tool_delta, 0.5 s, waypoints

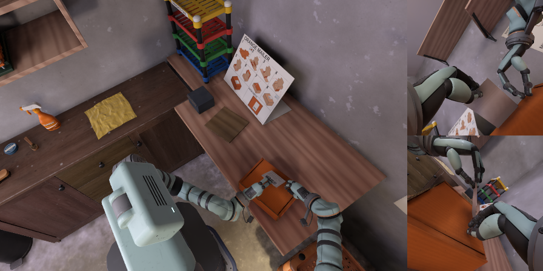R 234 1024 359, -21 91 37, -44 -42 79, 0, tips 13 34 104, 18 47 105, 4 47 105. L 150 962 374, 73 38 57, -36 92 -15, 0, tips 14 -37 103, 18 -44 105, 3 -42 105. Base. Camera 1941, -10 84 54, 99 12 0

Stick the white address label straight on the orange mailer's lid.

R499497504500500500519t497480503i500499500m499500500 L506534497500500500500t503474485i497528482m502517487 B500500500
